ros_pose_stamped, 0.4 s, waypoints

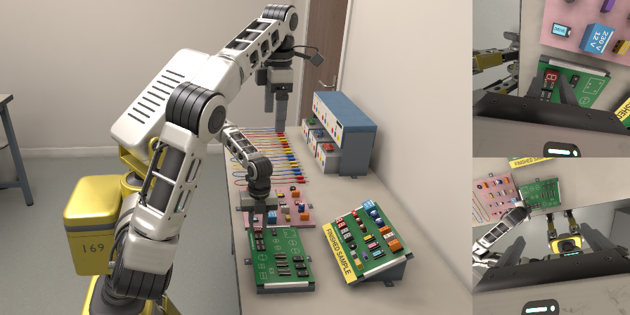R 338 52 476, 0 0 -100, 0 -100 0, 110. L 344 216 42, 0 0 -100, 100 -4 0, 31. Base. Camera 149 -753 793, 11 88 -46, 99 -12 1
right_pose: {position: {x: 0.3376, y: 0.0522, z: 0.4763}, orientation: {x: -1.000, y: 0.000, z: 0.000, w: 0.000}}
right_gripper: {position: 0.1100}
left_pose: {position: {x: 0.3436, y: 0.2156, z: 0.0418}, orientation: {x: 0.722, y: 0.692, z: 0.002, w: 0.001}}
left_gripper: {position: 0.0305}
base: {forward: 0.0000, left: 0.0000, turn_left: 0.000}

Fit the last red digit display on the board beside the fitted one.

right_pose: {position: {x: 0.3374, y: 0.0521, z: 0.4762}, orientation: {x: -1.000, y: 0.000, z: 0.000, w: 0.000}}
left_pose: {position: {x: 0.3826, y: 0.2503, z: 0.0600}, orientation: {x: 0.722, y: 0.692, z: 0.002, w: 0.000}}
